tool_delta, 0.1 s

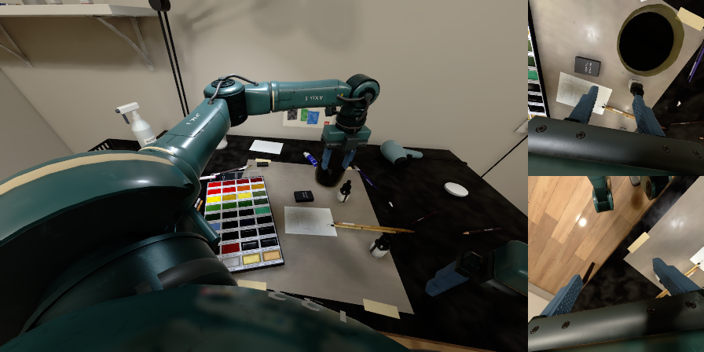R 298 299 45, 0 100 0, -70 0 72, 110. L 217 328 426, 0 100 0, 100 0 7, 55. Base. Head 46 41. Camera 475, 0 66 75, 100 0 0

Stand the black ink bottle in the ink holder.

R500500500 L485544520499500498500 B500500500
